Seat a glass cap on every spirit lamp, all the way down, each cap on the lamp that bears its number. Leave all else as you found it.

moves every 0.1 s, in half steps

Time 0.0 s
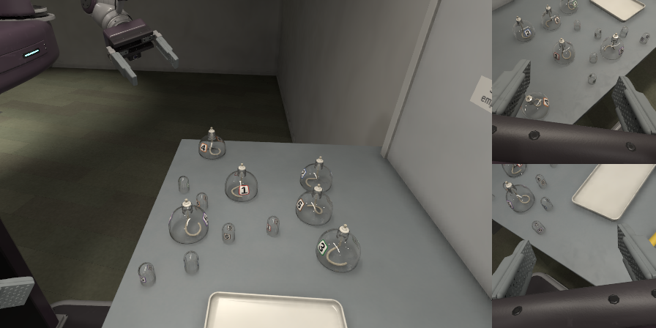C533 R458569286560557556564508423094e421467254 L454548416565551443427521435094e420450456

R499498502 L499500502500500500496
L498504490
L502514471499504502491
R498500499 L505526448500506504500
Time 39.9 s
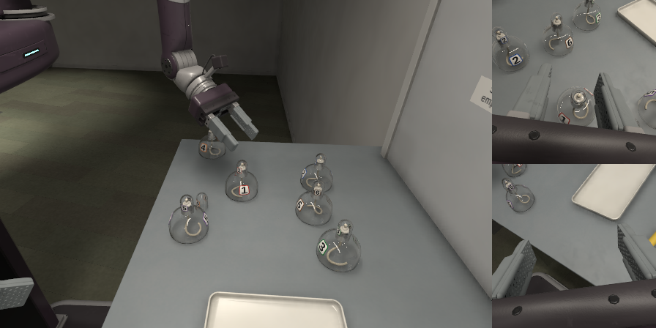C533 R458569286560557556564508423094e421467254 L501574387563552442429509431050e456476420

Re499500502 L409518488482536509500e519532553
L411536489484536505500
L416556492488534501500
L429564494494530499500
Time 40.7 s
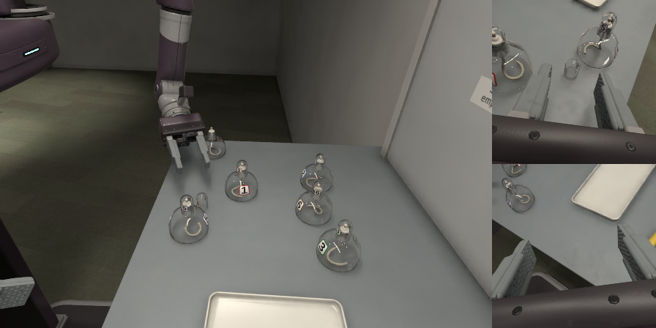C533 R458569286560557556564508423094e421467254 L476590384536545418408500460050e459495433

hold
hold
L504510488
L509522475
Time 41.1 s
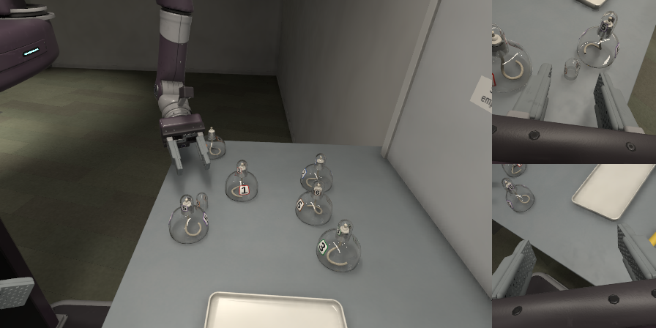C533 R458569286560557556564508423094e421467254 L477591383536545418408500460050e459496432

L514530465
L516534461
L515532463
L512526468
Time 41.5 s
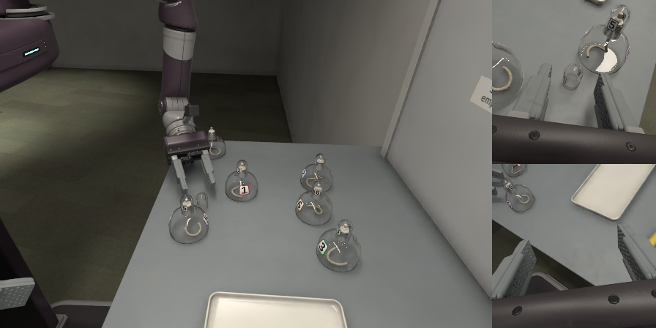C533 R458569286560557556564508423094e421467254 L480598375535545418408500460050e461503423

L510522473
L506516480
L503508490
hold
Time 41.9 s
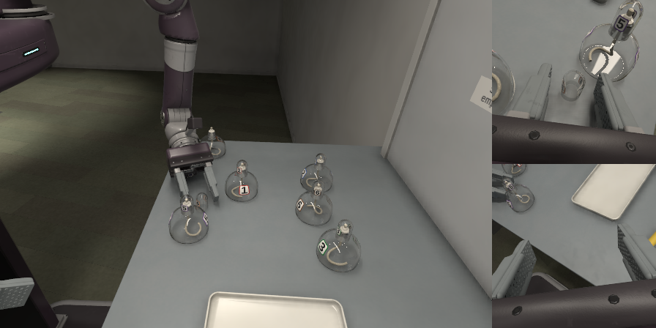C533 R458569286560557556564508423094e421467254 L482602370535545418408500460050e462507418

hold
L499498502500500500460
L499498502500500500460
L499498502500500500460
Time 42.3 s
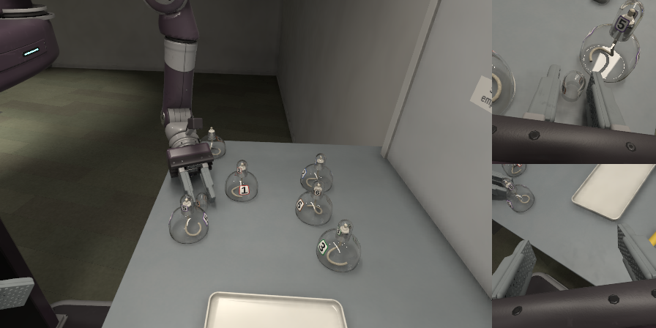C533 R458569286560557556564508423094e421467254 L482602370536545418408500460023e462507418

L497498501500500500477
L497496501
L498478504
L498456508500498500500
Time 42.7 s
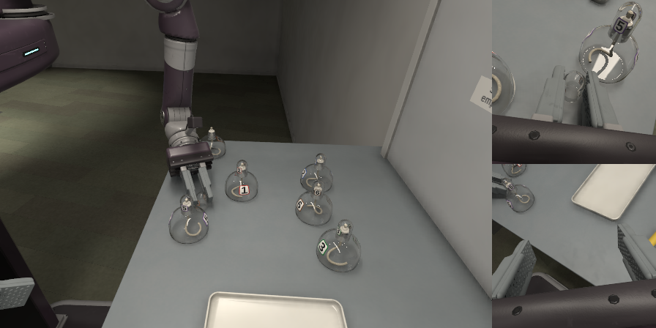C533 R458569286560557556564508423094e421467254 L482601370535546418408500460023e462505418

L493440530498490499500
L484438557498482499500
L478450584498474499500
L475466598498468499500
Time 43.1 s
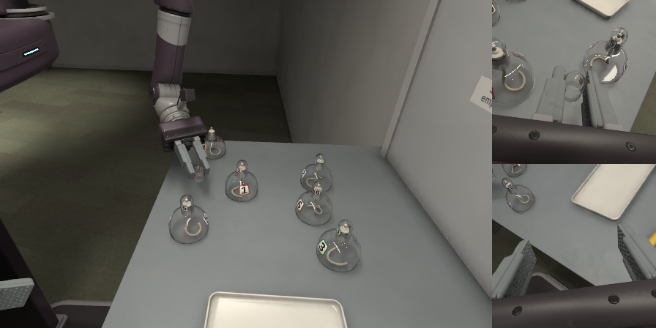C533 R458569286560557556564508423094e421467254 L479589381546546424414501449023e459494428

L475474607500464500500
L474478609500464500500
L474478606500464500500
L474478606500464500500
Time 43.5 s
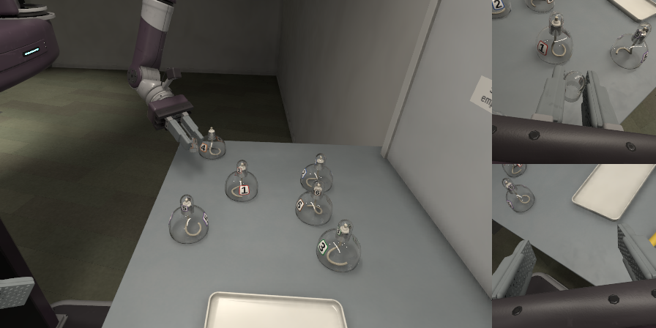C533 R458569286560557556564508423094e421467254 L474584404564545438430501428023e449490448

L473478608500464500500
L473478608500466500500
L473480599500468500500
L476482589500470500500
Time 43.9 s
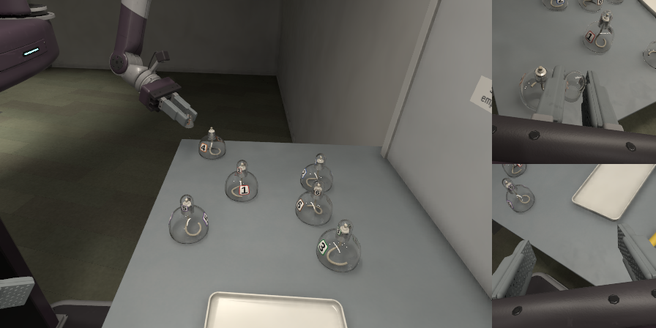C533 R458569286560557556564508423094e421467254 L468579426577545456450501413023e432486465

L483486566500478500500
L491492543500486500500
L496496520500492500500
hold
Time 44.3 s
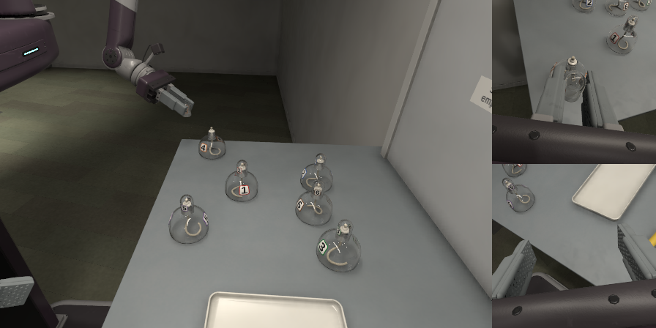C533 R458569286560557556564508423094e421467254 L465577436582545465461500408023e425484470

hold
hold
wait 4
L516502491
L536504483
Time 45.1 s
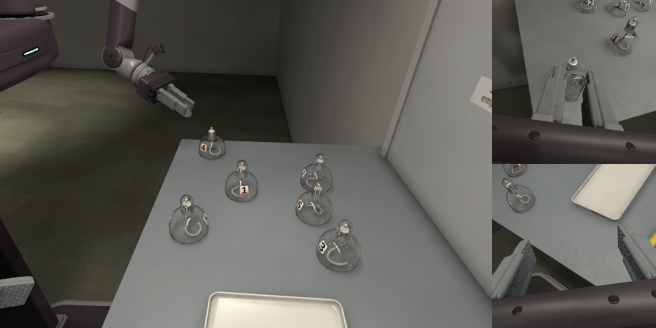C533 R458569286560557556564508423094e421467254 L467577435582545465461500408023e427484469

L551504477
L556504475
L554508474
L549512476
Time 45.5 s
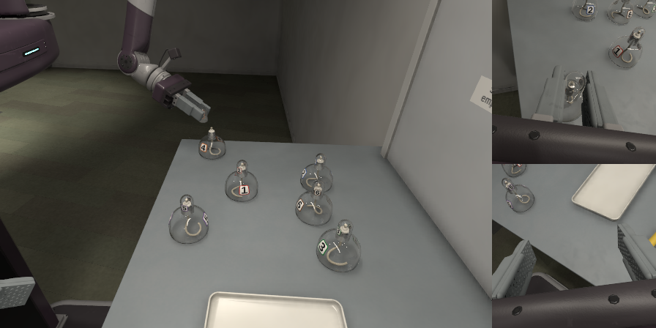C533 R458569286560557556564508423094e421467254 L479579430582545465461500408023e439485460

L533518486
L514524496
L500528500
L497524501
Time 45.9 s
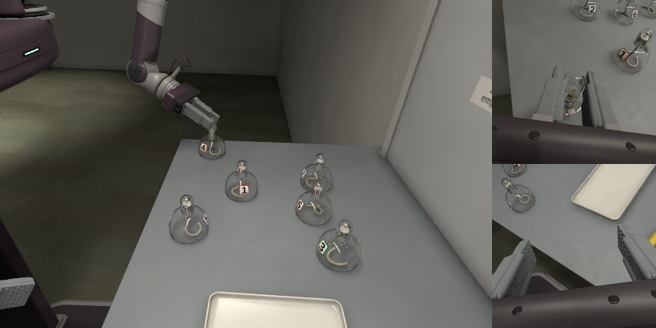C533 R458569286560557556564508423094e421467254 L483584428582545465461500408023e444490456

L497522501
L496524500
L497534501
L497540501
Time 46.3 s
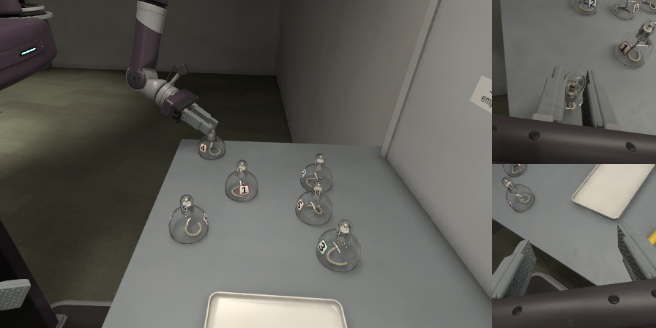C533 R457569286560557556564508423094e421467254 L483589428583545465461500408023e444495456

hold
hold
hold
hold
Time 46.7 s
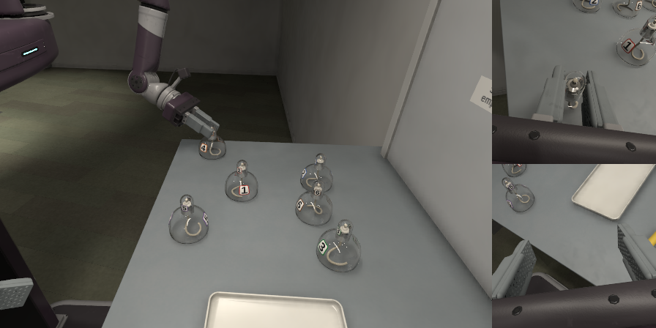C533 R458569286560557556564508423094e421467254 L483590428583544465461500408023e444496456

L499506502501500503527
hold
hold
hold
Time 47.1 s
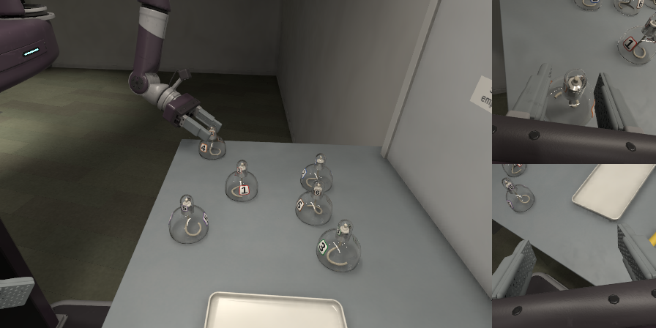C533 R458569286560557556564508423094e421467254 L483591428582545465461500408050e444497456

L496496500
L490480502
L484462505
L475442505
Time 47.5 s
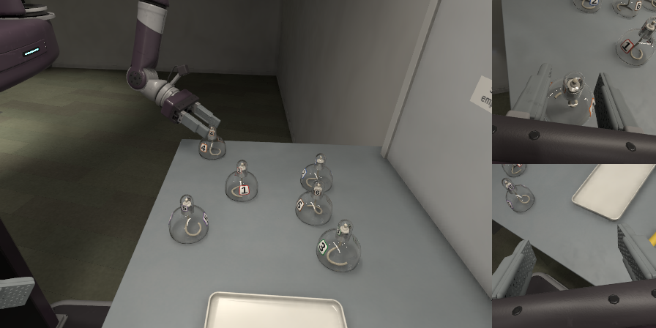C533 R458569286560557556564508423094e421467254 L482587428582545465461500408050e443493457

L465426502
Re499500502 L455422492e462426507
L448424484
L448432479
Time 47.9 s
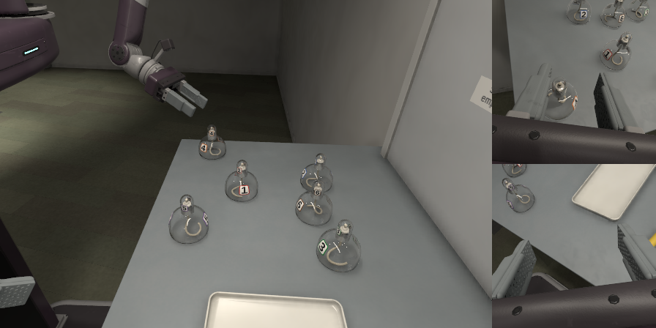C533 R458569286560557556564508423094e421467255 L473571427582546466461500408050e435478459

L454444480
L467460485
L478474491
L488486496
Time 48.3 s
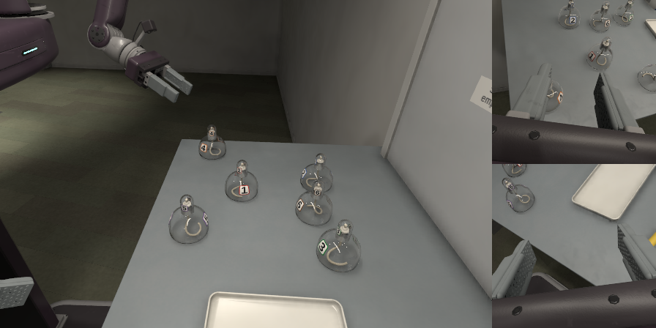C533 R458569286560557556564508423094e421467255 L465562424582546466461501408050e429470460

hold
hold
L500500500
hold
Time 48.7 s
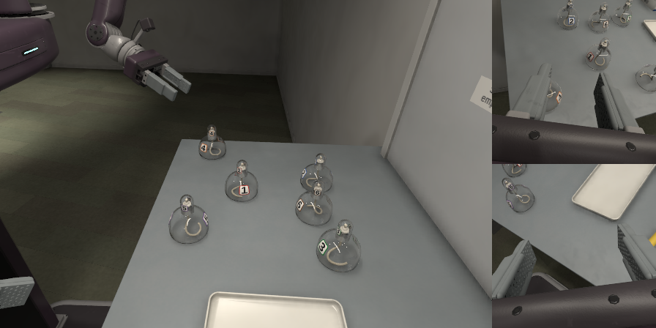C533 R458569286560557556564508423094e421467255 L465562424582545465461500408050e429470460

hold
hold
hold
hold
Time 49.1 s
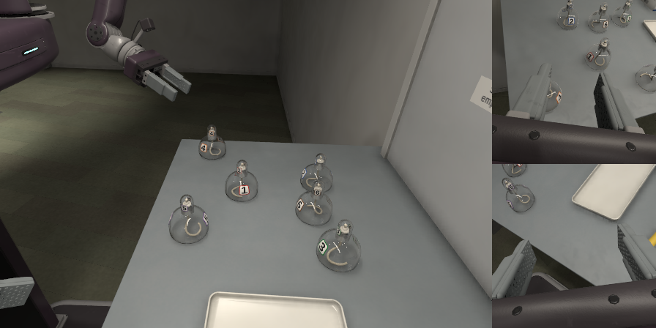C533 R458569286560557556564508423094e421467255 L465562424582545465461500408050e429470460

hold
hold
hold
hold
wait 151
done
